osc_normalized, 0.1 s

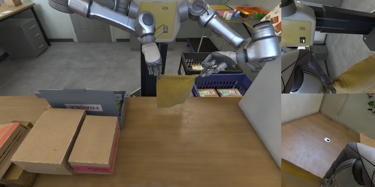R 550 -10 277, -2 19 -98, 99 12 0, 0, tips 17 43 136, 18 57 136, 7 49 68, -11 47 60. L 538 198 278, 23 -70 -68, 95 32 -1, 0, tips 17 -45 135, 18 -56 136, 7 -48 68, -11 -46 60. Base. Camera 1099 -71 682, -72 -3 -69, -3 100 -1

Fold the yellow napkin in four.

[0.005, 0.002, 0.002, -0.007, 0.005, 0.019, 1.00, 0.000, 0.000, 0.000, 0.000, 0.000, 0.000, 0.000, 0.000, 0.000, 0.000, 0.000, 0.000, -0.008, 0.006, 0.001, -0.050, -0.012, -0.018, 1.00, 0.000, 0.000, 0.000, 0.000, 0.000, 0.000, 0.000, 0.000, 0.000, 0.000, 0.000, 0.000, 0.000, 0.000, 0.000]
